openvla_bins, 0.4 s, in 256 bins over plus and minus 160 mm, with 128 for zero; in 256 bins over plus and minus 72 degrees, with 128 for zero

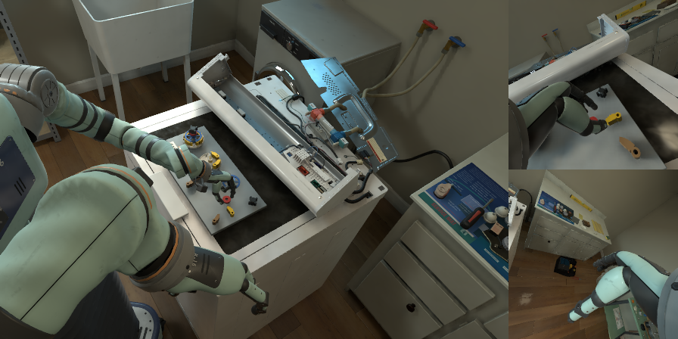R -46 151 440, -11 62 77, 99 14 3, 81, tips 13 -10 103, 18 89 104, 3 90 105. L -82 85 1087, 15 82 55, -76 45 -47, 14, tips 12 -21 104, 13 -58 106, 5 -36 62. Base. Camera 969, 11 -62 -77

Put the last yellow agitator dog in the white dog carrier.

128 128 128 128 128 128 255 128 128 128 128 128 128 128 128 128 132 144 140 127 129 128 43 128 128 128 128 128 128 128 128 128 128 128 128
